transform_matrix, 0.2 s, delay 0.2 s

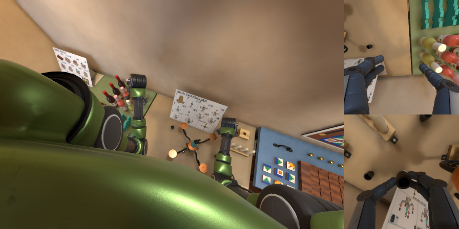R 482 -236 947, -6 5 -100, -73 68 8, 21, tips 0 -17 144, 12 20 146, -12 21 146. L 403 399 1141, -1 -4 -100, 21 98 -4, 75, tips 0 47 145, 12 -45 147, -12 -45 147. Base. Camera 89 23 1828, 39 16 -91, 38 -92 0
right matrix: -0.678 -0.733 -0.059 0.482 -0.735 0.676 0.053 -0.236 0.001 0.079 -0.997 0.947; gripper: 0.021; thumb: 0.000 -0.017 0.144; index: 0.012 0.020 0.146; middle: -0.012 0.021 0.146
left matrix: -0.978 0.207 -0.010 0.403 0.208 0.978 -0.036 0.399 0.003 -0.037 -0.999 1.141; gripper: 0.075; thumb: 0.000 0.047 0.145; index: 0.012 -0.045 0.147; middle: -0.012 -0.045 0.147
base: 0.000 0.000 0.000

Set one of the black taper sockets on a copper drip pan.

right matrix: -0.506 -0.860 -0.071 0.461 -0.863 0.503 0.052 -0.181 -0.009 0.088 -0.996 1.030; gripper: 0.006; thumb: 0.000 0.002 0.135; index: 0.012 0.004 0.140; middle: -0.012 0.002 0.140
left matrix: -0.978 0.207 -0.010 0.403 0.208 0.978 -0.036 0.399 0.002 -0.037 -0.999 1.141
